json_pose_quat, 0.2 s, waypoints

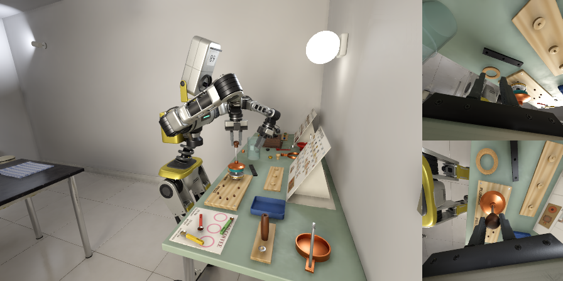R 259 33 1017, 0 0 -100, 91 41 0, 29. L 333 255 942, -39 -23 -89, 50 -87 0, 32. Base. Camera 549 -974 1314, -38 89 -26, 92 38 -5
{"right": {"position": [0.259, 0.033, 1.017], "rotation": [0.002, -0.542, -0.840, 0.001], "gripper": 0.029}, "left": {"position": [0.333, 0.255, 0.942], "rotation": [0.060, 0.939, 0.252, -0.225], "gripper": 0.032}, "base": [0.000, 0.000, 0.000]}

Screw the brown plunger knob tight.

{"right": {"rotation": [0.002, -0.738, -0.675, 0.001], "gripper": 0.000}, "left": {"position": [0.333, 0.255, 0.943], "rotation": [0.060, 0.939, 0.252, -0.226]}}
